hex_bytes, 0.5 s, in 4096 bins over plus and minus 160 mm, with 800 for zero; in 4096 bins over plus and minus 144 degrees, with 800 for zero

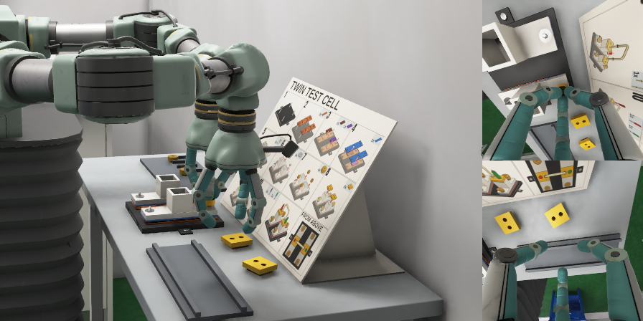R 4 435 1225, 0 100 1, -32 1 -95, 55, tips 0 -35 146, 31 17 147, -31 18 147. L -44 472 1477, 1 100 0, 84 -1 54, 5, tips 0 12 147, 8 -5 146, -8 -5 146. Base. Camera 535, 1 27 96, 100 -4 0

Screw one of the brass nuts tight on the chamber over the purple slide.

8008008008008008009C680080080080080080080080080080080A8068007FEB8EF2C8008008008127F88087FB7F680C800800800
